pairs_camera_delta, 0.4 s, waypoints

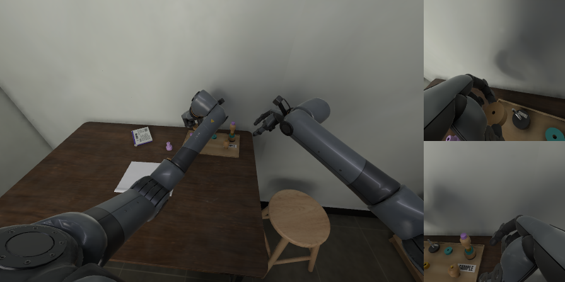R 180 -50 677, -61 50 62, 32 -56 76, 31, tips 17 13 124, 26 79 125, 6 44 75, -13 40 67. L -73 -58 802, 8 69 72, 68 49 -55, 17, tips 17 -23 108, 26 -69 109, 6 -44 65, -13 -41 58. Base. Head 21 41. Camera 552, 0 -75 -66

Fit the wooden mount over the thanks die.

R: position x=+0 y=+0 z=+0 grip=+1 thumb thumb_x=+0 thumb_y=+0 thumb_z=+0 index index_x=+0 index_y=+0 index_z=+0 middle middle_x=+0 middle_y=+0 middle_z=+0 ring ring_x=+0 ring_y=+0 ring_z=-1 | L: position x=+8 y=-4 z=+5 rotation rx=+0.0 ry=+0.0 rz=+0.0 grip=-15 thumb thumb_x=+1 thumb_y=-2 thumb_z=-1 index index_x=+0 index_y=+4 index_z=-2 middle middle_x=+0 middle_y=+0 middle_z=+0 ring ring_x=+0 ring_y=+0 ring_z=+0 | base forward=+0 left=+0 turn_left=+0.0 | head pan=+0.1 tilt=-0.1
